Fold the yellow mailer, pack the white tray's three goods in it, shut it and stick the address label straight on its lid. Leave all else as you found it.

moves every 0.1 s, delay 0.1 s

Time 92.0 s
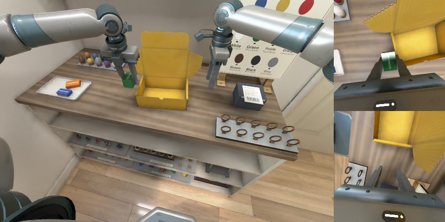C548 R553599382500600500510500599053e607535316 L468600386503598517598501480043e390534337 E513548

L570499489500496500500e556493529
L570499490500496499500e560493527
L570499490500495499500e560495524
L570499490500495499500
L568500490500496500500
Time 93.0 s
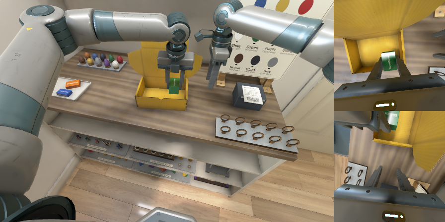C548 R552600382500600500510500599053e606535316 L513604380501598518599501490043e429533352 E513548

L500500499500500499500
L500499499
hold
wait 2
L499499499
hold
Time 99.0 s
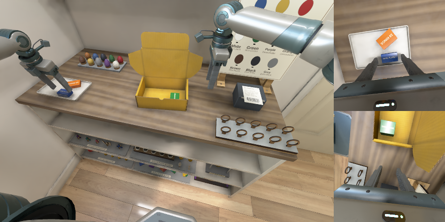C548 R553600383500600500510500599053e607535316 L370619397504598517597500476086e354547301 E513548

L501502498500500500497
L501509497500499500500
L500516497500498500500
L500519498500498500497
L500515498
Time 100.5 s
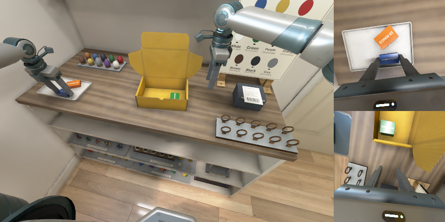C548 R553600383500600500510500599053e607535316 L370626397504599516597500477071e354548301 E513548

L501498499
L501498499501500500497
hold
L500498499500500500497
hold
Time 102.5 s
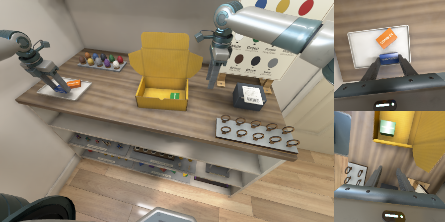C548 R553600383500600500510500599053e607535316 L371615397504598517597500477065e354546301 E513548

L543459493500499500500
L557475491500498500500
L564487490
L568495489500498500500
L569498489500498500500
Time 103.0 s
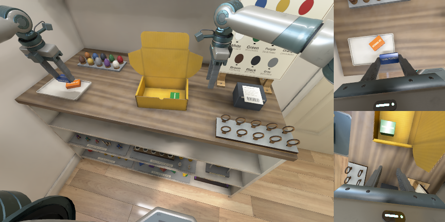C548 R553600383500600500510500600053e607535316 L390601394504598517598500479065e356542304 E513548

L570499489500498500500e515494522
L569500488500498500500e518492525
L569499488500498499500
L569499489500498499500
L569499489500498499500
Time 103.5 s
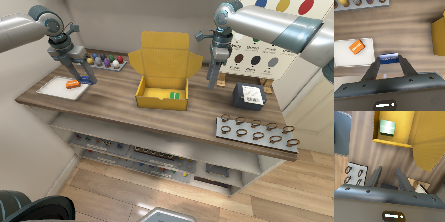C548 R553600383500600500510500599053e607535316 L418601389502598518598501482065e362539313 E513548

L570499489
L570499489499498500500e533493535
L569498489499498500500e537491536
L569498489500498500500e540492536
L569498489500498499500e543492535
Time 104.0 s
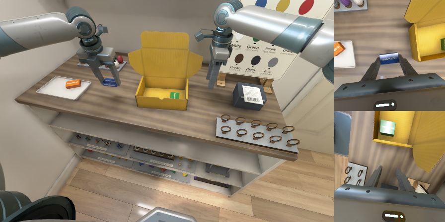C548 R553600383500600500510500599053e607535316 L446601385502598517599501485065e376536327 E513548

L569499488500498499500
L569499489500498499500
L569499489500498500500
L567500489500498500500
L556506490e547500525
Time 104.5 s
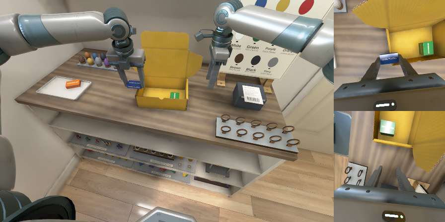C548 R553599382500600500510500599053e607535316 L474601381502598517599500488065e396533340 E513548

L542511492e536503518
L525511495e520503510
hold
hold
hold
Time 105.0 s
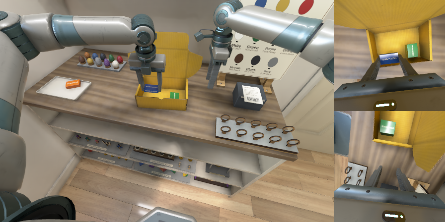C548 R552600382500600500510500599053e606535316 L488605379501598517599500489065e405534345 E513548

hold
hold
hold
L500499500
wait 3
L500513499
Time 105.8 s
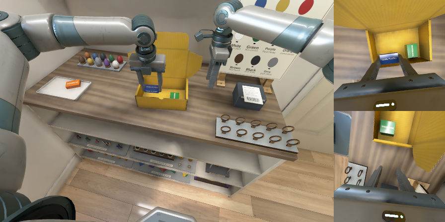C548 R552600382500600500510500599053e606535316 L488605379502598517599500489065e405534345 E513548

L500527499
L500542499
L500547500
L500543500
L500535500501500500511
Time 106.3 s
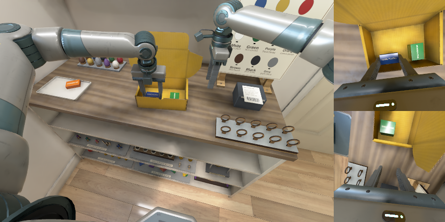C548 R552600382500600500510500599053e606535316 L487620379501599517599500489065e405543346 E513548

L500522499e501511501
hold
hold
hold
hold
L500481499
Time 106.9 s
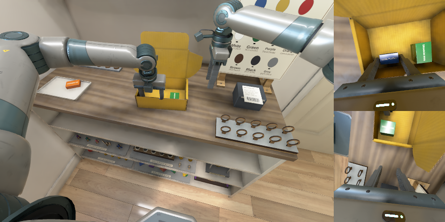C548 R552600382500600500510500599053e606535316 L487626379502598518599500489076e405545346 E513548

L500462499
L501444499
L499437499e500468497
L491444501499499500500e493472494
L479456505499498500500e486480491
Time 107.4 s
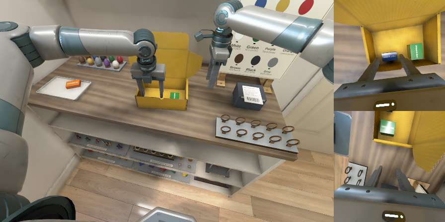C548 R552600382500600500510500599053e606535316 L487609379502598518599500489076e404535345 E513548

L462475509499496500500e474491486
L448488512500495500503e464499481
L438497514500493500500e458504477
L434500515500493500500e459507476
L433501516500492500500e459508474
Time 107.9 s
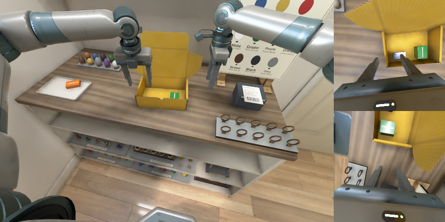C548 R552600382500600500510500599053e607535316 L469601384501598517600500496079e389534336 E513548

L433501516500492501504e462508474
L433501516500492501500e468507476
L433501516500493501500e470507476
L433500517501493501500e473507477
L433499517501492500503e476505478
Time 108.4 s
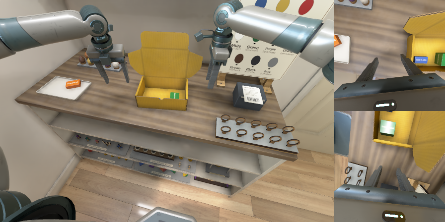C548 R553600382500600500510500599053e607535316 L442602391499599517600500506083e374536326 E513548

L434499518501492500500
L434499518500492500500
L434498518500493501500
L434499518500493501503
L434498518501492501500
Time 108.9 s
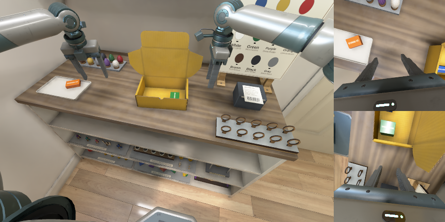C548 R553599383500600500510500600053e607535316 L414601400498599517599499517089e366538318 E513548

L434499518501492501500e493501492
L434500518501492501500
L435504518500493501500
L440515516500493501500
L448529514501495501503
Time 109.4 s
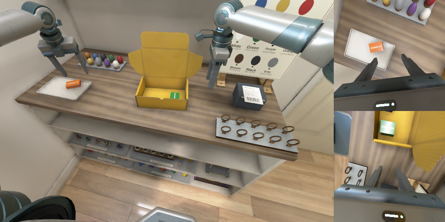C548 R553600383500600500510500599053e607535316 L387603408496599516596500527089e364540315 E513548

L464541509501497501500
L479544505
L491533501
L498517500
hold
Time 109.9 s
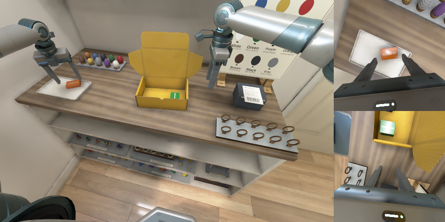C548 R553600382500600500510500599053e607535316 L375618411495599516595500531092e364546316 E513548

hold
hold
L502506499500498500497
L503513499500497500500e505502505
L503518500
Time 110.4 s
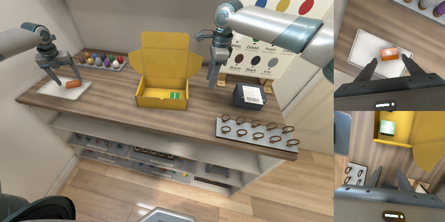C548 R553600383500600500510500599053e607535316 L375620411494599516595500532089e364546316 E513548

L503517500501498500497
L502512499
L501506498500500500500
hold
L501498499500500500497
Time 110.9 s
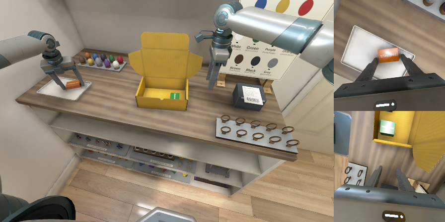C548 R553600382500600500510500599053e607535316 L376626411494598516594500534086e365548317 E513548

hold
L501498499500500500497
hold
L500498499500500500497
hold
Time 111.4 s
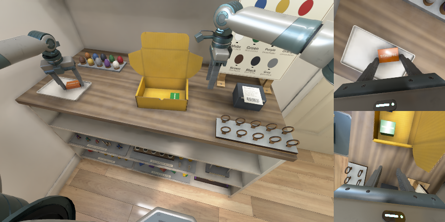C548 R553600382500600500510500599053e607535316 L376626411494599516594500534077e365548317 E513548

L501498499500500500497
hold
L501498499500500500497
hold
L501499499501500500497
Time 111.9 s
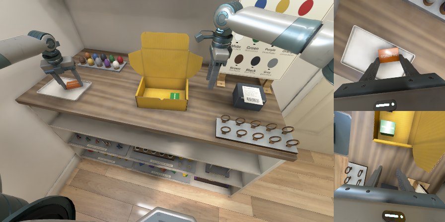C548 R553600382500600500510500599053e607535316 L376626412494599516594500534071e365548317 E513548

hold
L501499498500500500497
L500499498500500500500
hold
hold
L500482499
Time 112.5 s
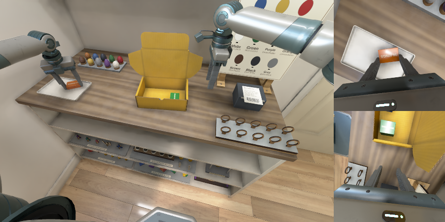C548 R553600383500600500510500599053e607535316 L376626411494598517594500534069e365548317 E513548

L501464499
L505445498
L512438495
L528445490500502500500e502480501
L544459486500504500500
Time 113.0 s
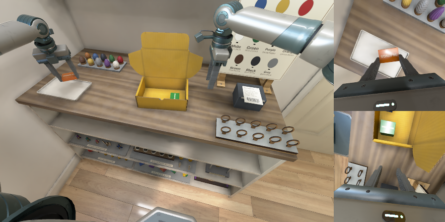C548 R553600382500600500510500599053e607535316 L379608411495598517594499533069e364542315 E513548

L558476482500506500500
L565488480500507500500
L568495479499507500500
L570498478499507500500e510496511
L570499478499507500500e513494514
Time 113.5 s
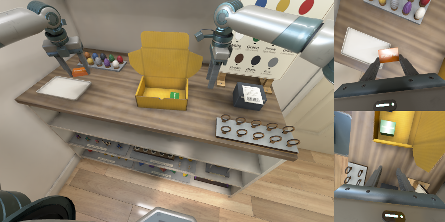C548 R553599383500600500510500600053e607535316 L404601403495598517597500525069e365539317 E513548

L570499478500507499500
L570499479500507499500
L570499479500507499500
L570499481499507500500
L571498484499507500500e532494529
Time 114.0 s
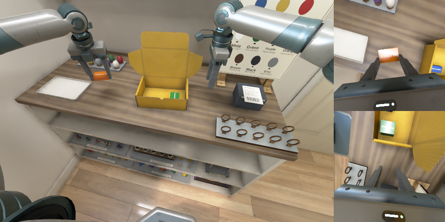C548 R553600382500600500510500600053e607535316 L432601395497598518599500515069e372537324 E513548

L572499488499507500500e538493532
L572499492500507499500e541493532
L572499496500507499500e546494533
L572498499500507499500
L572498501500507500500
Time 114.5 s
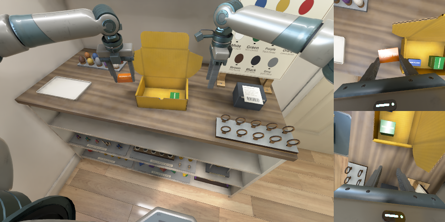C548 R553600382500600500510500599053e607535316 L462601392499598517600500505069e389534336 E513548

L572498502500508500500
L572499502500507500500e558498528
L572499502501507499500e559497525
L572498502501507499500
L570499502501507499500
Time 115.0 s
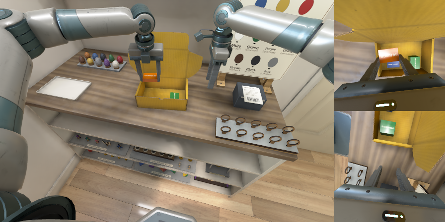C548 R552600382500600500510500599053e606535316 L491601393501598517600500495069e412533347 E513548

L559505502500506500500
L545511501500504500500
L526511500
L512506500501501499500
hold
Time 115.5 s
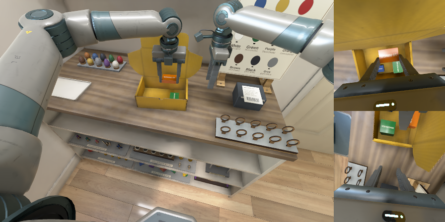C548 R552600382500600500510500600053e606535315 L508605393501599517599500490069e427535351 E513548

hold
hold
hold
L500513499
L500527500e503514502
L499542500e505521503
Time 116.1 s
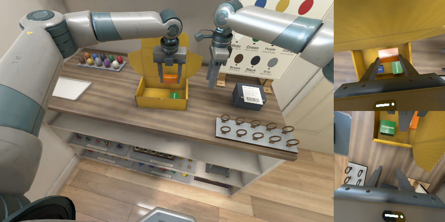C548 R552600382500600500510500599053e606535316 L508607394502598518599500489069e427537352 E513548

L500548501
L500545500500499500500
L500536500500499500511
L500522500
L500510499
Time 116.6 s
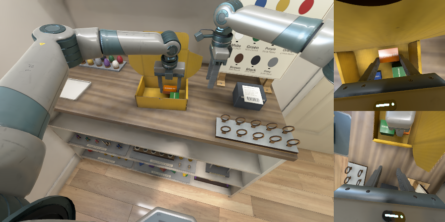C548 R552600382500600500510500599053e606535315 L508624394502599517599500490080e428545352 E513548

hold
hold
hold
R501493511502500500500 L500481499
R503487525504500499500 L500462499
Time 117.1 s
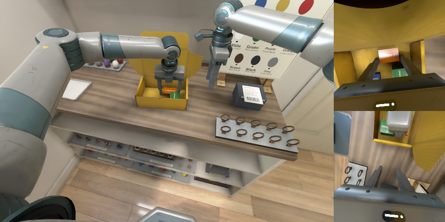C548 R552599383500600501510499600053e606535316 L508625394502598517600500490080e428545352 E513548

R504479538507500499500 L500443499e499470498
R505476545508500499500 L499435499500500500487e500464497
R505474549509500499500 L498431499498500500500
R506474549509500499500 L496430500497500501476
R505477545509500499500 L493430501494500501500
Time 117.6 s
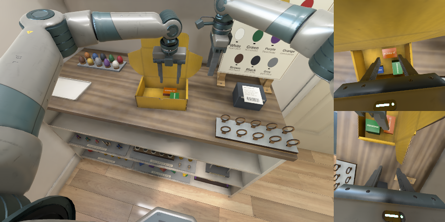C548 R555591401501599510510490599053e595531319 L508600394502599516600500490044e427532351 E513548

R504480537508500499500 L490430502493500501479
R503487524 L489430502492500501500
L489430502492500501477e514468494
R501497503 L490430503492500501500e519467494
L490431506492500501500e525468494
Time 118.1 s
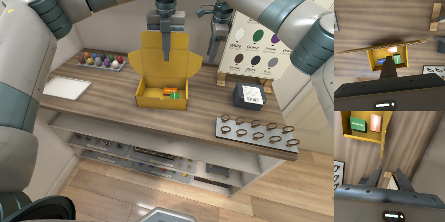C548 R556586411502599517510483598053e587530321 L503571396501600505600500490000e431518349 E513548

L494435514e534471495
L497442523e543475496
L500462530e546484498
L502482530
L501496522500500501500
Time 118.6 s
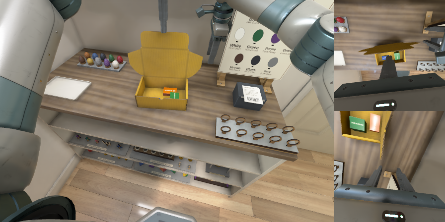C548 R556586412502599517510483598053e587530321 L502551405501600500600499490000e445509347 E513548

hold
hold
L500499499501500500500
hold
hold
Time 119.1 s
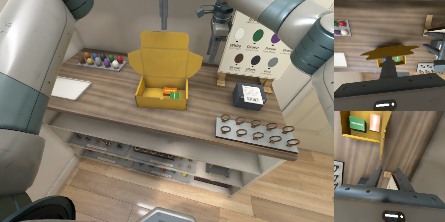C548 R556586411502599517510483598053e587529321 L502551408500600500600500490000e449509347 E513548

L501504500
L501509501
L501511501
L500510499
L499507492
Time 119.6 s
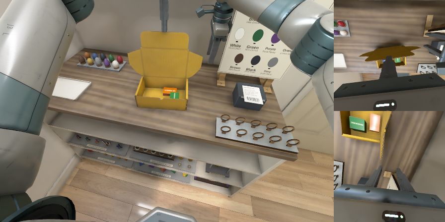C548 R556586411502599517510483598053e587530321 L502554409500600500600500490000e448511347 E513548

L499507485
L498510479
L498512475
L497516471e473506500
L497519467
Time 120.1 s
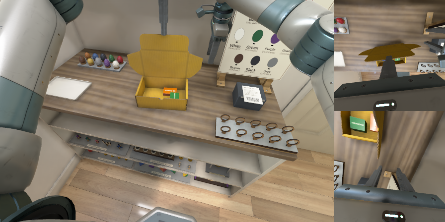C548 R556585412502599517510483598053e587530322 L502555402501600501600500490000e439511348 E513548

L497525469
L497531474
L498535481
L499534485
L499533488
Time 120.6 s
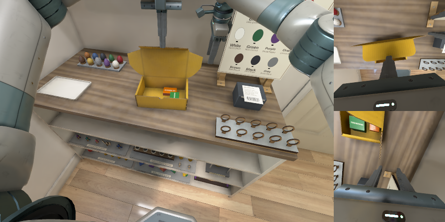C548 R556586412502599517510483598053e587530321 L500564391500600500600500490000e429515347 E513548

L500534491
L500536499
L501535502
L500526490e494512502
L496514474500502500500
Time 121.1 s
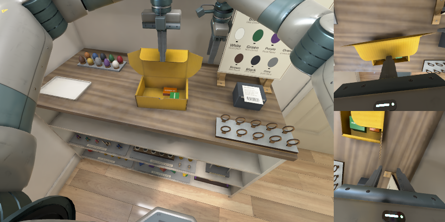C548 R556585412502599517510483598053e587530321 L500578390500600500600500490000e426522349 E513548

L487505465501508501500
L476502466502516502500
L464502479502521502500
L458503492502524502500
L454503502502525502500
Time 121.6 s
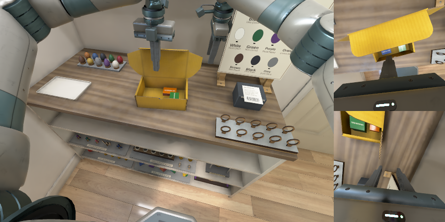C548 R556585412502599517510483598053e587530321 L490580380499600503595502470000e413523346 E513548

L454504505502525502500e465507488
L453504506502525503500
L453504506502525503500
L454504507502525503500
L455505510502525502510
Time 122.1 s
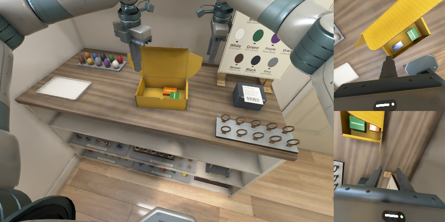C548 R556585412502599517510483598053e587530321 L471582383498600507578506438000e398527340 E513548

L457506514502525502508
L459508519503525502513
L463509525503525503500e483509491
L468511530503525503523e490508495
L472512534503525503500
